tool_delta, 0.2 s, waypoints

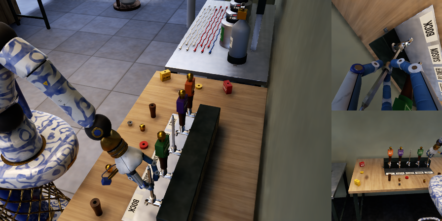R -80 739 502, 52 83 -17, -11 27 96, 23, tips 0 -18 147, 17 9 147, -18 11 147. Base. Camera 941, -3 66 75, 100 4 0

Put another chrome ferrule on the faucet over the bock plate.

R512509525501498500496t500500500i498499499m502499499 B500500500
